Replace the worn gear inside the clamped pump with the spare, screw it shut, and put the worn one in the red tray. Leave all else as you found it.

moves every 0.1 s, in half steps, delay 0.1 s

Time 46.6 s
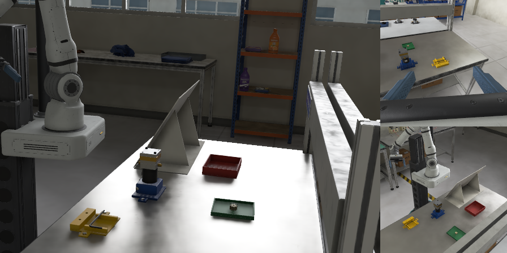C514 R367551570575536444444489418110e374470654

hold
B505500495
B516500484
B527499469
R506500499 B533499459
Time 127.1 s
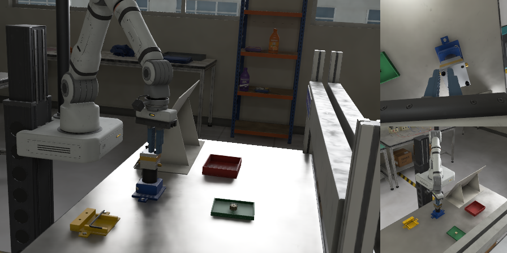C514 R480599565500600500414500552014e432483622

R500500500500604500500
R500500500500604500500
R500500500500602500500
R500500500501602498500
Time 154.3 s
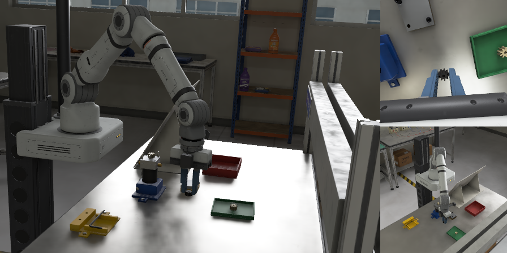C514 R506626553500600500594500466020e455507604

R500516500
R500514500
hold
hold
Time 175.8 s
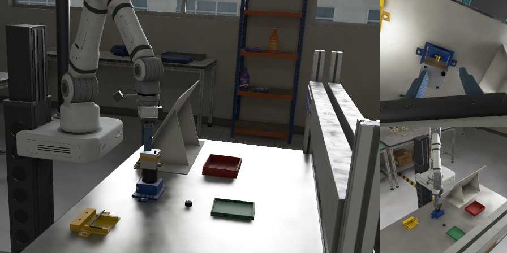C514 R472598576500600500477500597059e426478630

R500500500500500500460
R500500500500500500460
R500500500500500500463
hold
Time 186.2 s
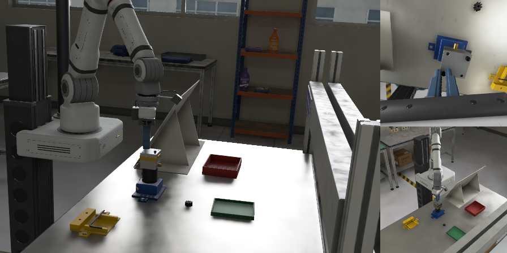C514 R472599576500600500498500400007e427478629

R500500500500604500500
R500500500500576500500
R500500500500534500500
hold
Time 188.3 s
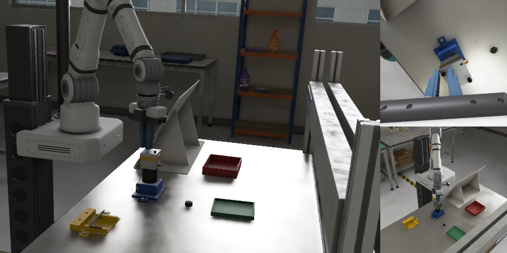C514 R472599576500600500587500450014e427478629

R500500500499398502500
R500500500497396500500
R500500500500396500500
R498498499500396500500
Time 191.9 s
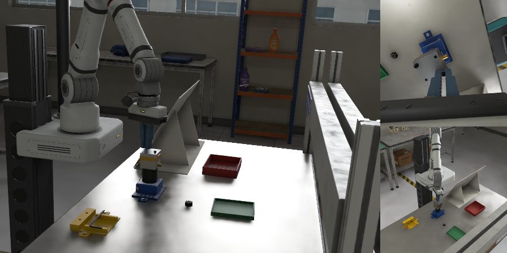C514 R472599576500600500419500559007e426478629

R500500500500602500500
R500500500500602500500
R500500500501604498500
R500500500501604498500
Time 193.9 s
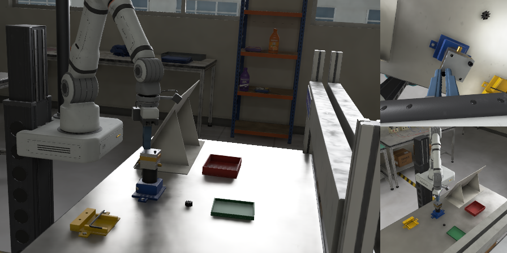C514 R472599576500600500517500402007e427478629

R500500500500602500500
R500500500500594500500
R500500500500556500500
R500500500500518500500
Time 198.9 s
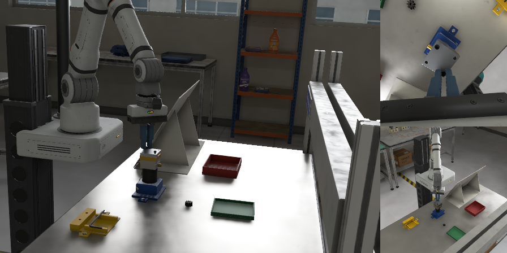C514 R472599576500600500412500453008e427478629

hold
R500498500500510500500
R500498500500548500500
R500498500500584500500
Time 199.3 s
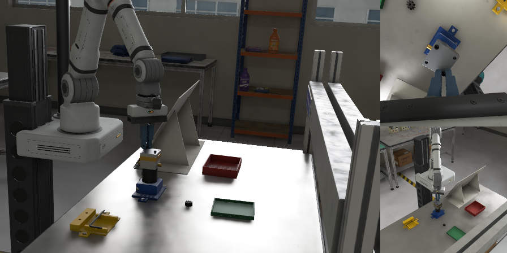C514 R472599576500600500410500455007e427478629

R500498500501600498500
R500498500501602498500
R500498500500604500500
R500498500500604500500
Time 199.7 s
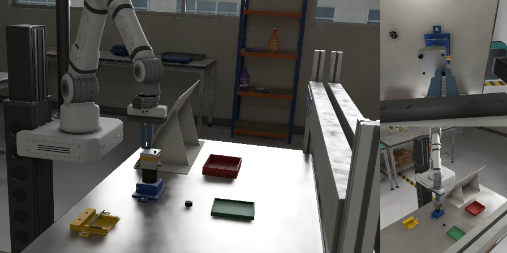C514 R472599576500600500403500523007e427478629

R500498500500602500500
R500498500500602500500
R500498500500604500500
R500498500501604498500
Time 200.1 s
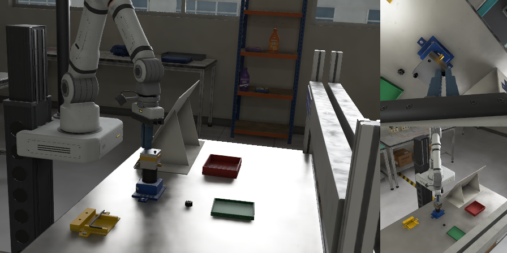C514 R472599576500600500447500585007e427478629

R500498500501604498500
R500498500500604500500
R500498500500602500500
R500498500501602498500
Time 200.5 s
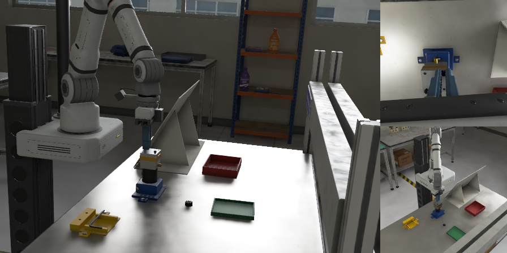C514 R472599576500600500523500597007e427478629

R500498500501604498500
R500500500500604500500
R500498500500602500500
R500498500501602498500
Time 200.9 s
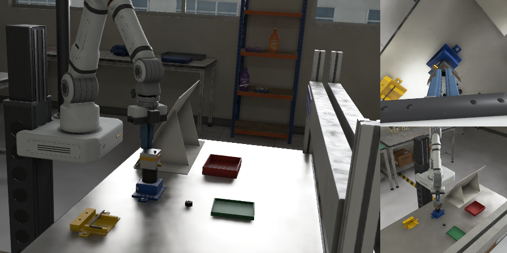C514 R472599576500600500585500553007e427478629

R500498500501604498500
R500500500500604500500
R500500500500604500500
R500498500501602498500
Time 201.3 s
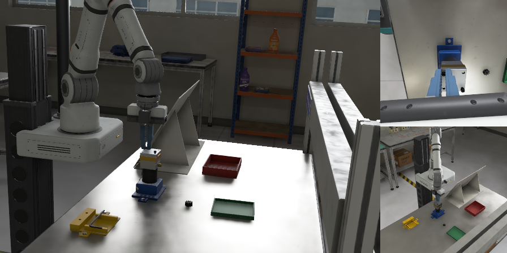C514 R472599576500600500598500478007e427478629

R500500500501602498500
R500500500500604500500
R500498500500604500500
R500498500500604500500
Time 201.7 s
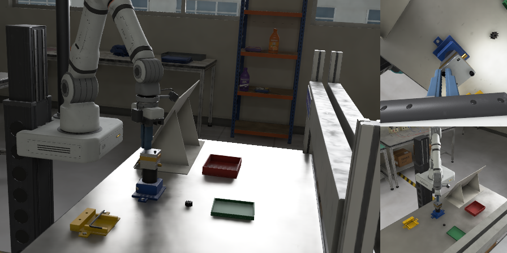C514 R472599576500600500554500416007e427478629

R500500500500602500500
R500500500498602499500
R500500500500604500500
R500498500500594500500
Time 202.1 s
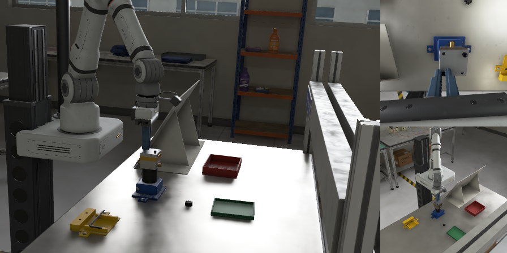C514 R472599576500600500479500402007e427478629

R500498500498556499500
hold
R500498500500502500500
hold
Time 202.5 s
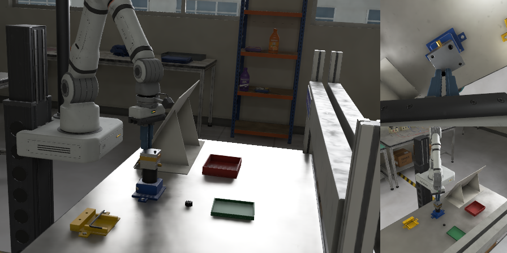C514 R472599576500600500439500421007e427478629

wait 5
R500496500500500500510
R500496500500500500507
R500498500
hold
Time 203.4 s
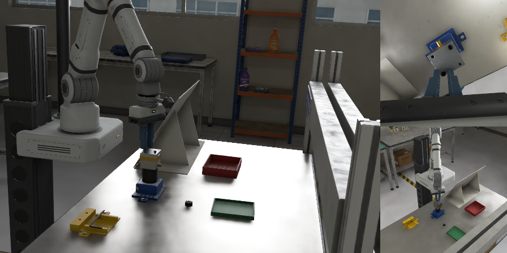C514 R472599576500600500439500421017e427478629

R500500500500490500500
R500500500500452500500
R500500500500416500500
R500500500500400500500
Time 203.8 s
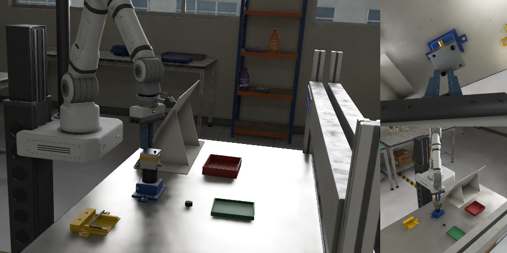C514 R472599576500600500452500412014e427478629

R500500500500398500500
R500500500500398500500
R500500500500396500500
R500500500500396500500
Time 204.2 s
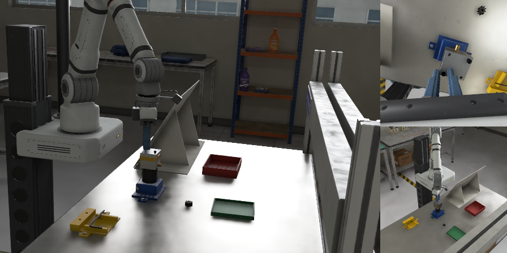C514 R472599576500600500526500403014e427478629

R499498502500396500500
R500498500500396500500
R500500500499398502500
R500500500499398502500
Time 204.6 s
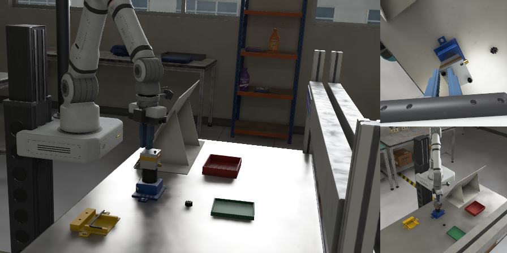C514 R472599576500600500587500450014e427478629

R500500500500396500500
R498500499500396500500
R500500500500398500500
R500500500500398500500
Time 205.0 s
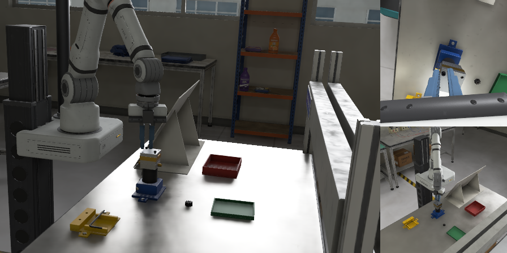C514 R472599576500600500597500526014e427478629

R500500500500396500500
R500500500499396502500
R500498500499396502500
R500498500500398500500
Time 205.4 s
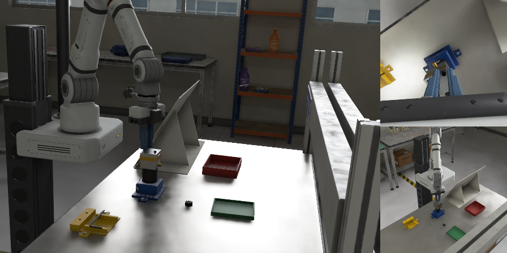C514 R472599576500600500551500586014e427478629

R500500500500398500500
R500500500500396500500
R500500500500396500500
R500500500499398502500
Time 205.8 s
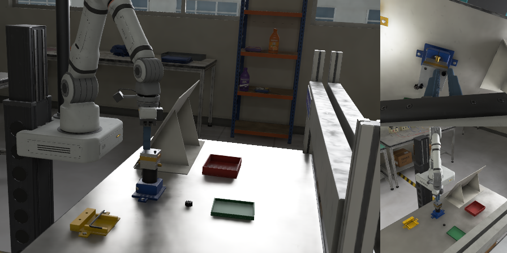C514 R472599576500600500475500597014e427478629

R499500502497398500500
R499500502500396500500
R498498499500396500500
R501500498500396500500
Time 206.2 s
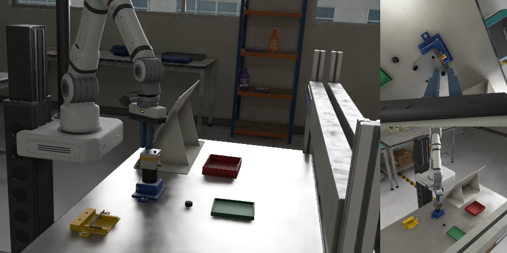C514 R472599576500600500414500551014e427478629

R500500500500398500500
R500500500500398500500
R500500500500406500500
R500500500500444500500
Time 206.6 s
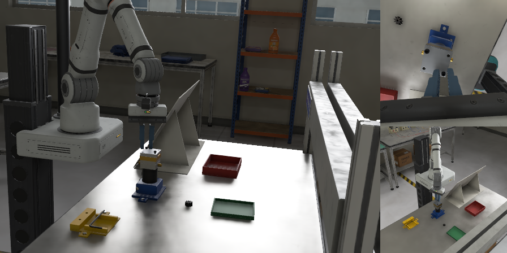C514 R472599576500600500403500476014e427478629

R500500500500482500500
hold
hold
hold
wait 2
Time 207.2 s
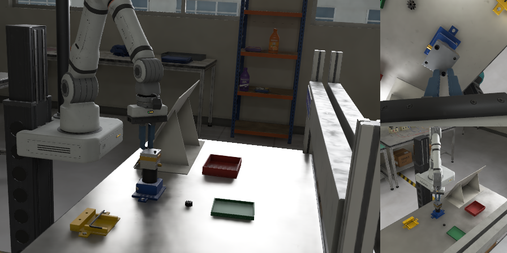C514 R472599576500600500412500453014e427478629

hold
R500500500500500500486
hold
hold
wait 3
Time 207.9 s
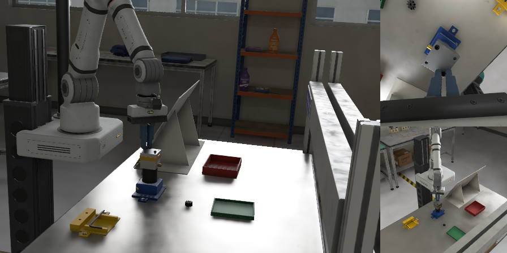C514 R472599576500600500412500453007e427478629

R499500502500510500500
R499500502500548500500
R500500500500584500500
R500500500500600500500
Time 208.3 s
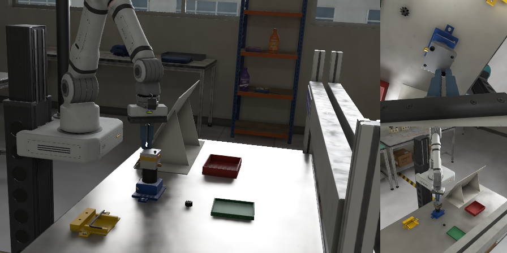C514 R472599576500600500403500476007e427478629

R500500500500602500500
R500500500500602500500
R500500500500604500500
R500500500501604498500
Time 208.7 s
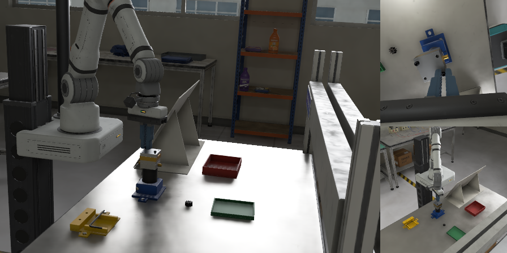C514 R472599576500600500414500551007e427478629

R500500500501602498500
R500500500500602500500
R500500500500604500500
R500500500500604500500
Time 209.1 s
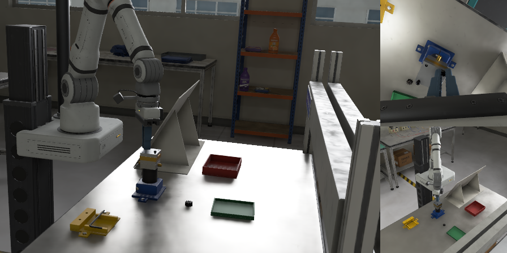C514 R472599576500600500474500597007e427478629

R500500500500604500500
R500500500501604498500
R500500500501602498500
R500500500500602500500
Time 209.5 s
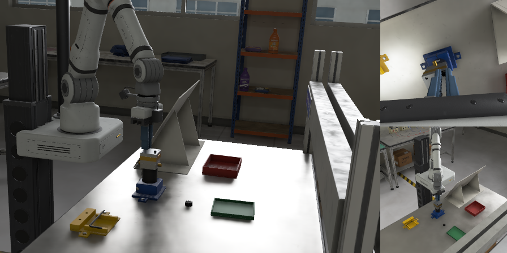C514 R472599576500600500550500586007e427478629

R500500500500604500500
R500500500500604500500
R500500500501602498500
R500500500501602498500
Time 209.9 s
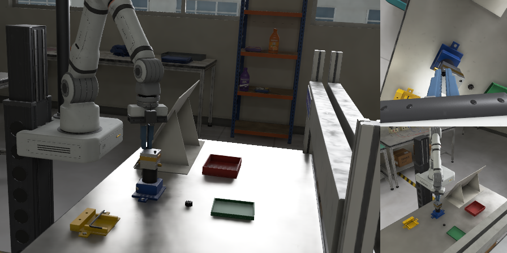C514 R472599576500600500596500526007e427478629

R500500500500604500500
R500500500500604500500
R500500500500604500500
R500500500501602498500
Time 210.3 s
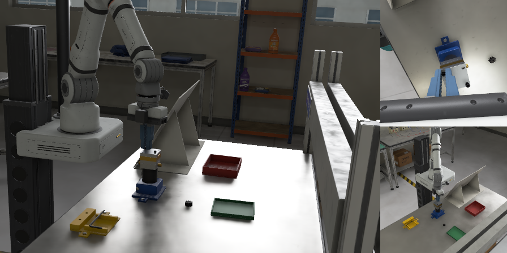C514 R472599576500600500587500451007e427478629

R500500500501602498500
R500500500500604500500
R500500500500604500500
R500500500500602500500
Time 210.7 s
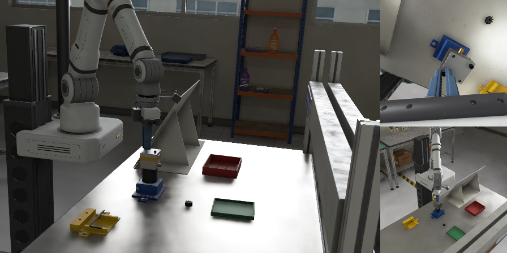C514 R472599576500600500527500404007e427478629

R500500500500602500500
R500500500500604500500
R500500500500594500500
R499500502498556499500
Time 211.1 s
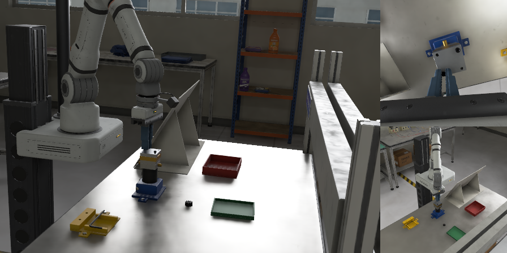C514 R472599576500600500452500412007e427478629

hold
R499500502500502500500
hold
R500500500500500500510
R500500500500500500507
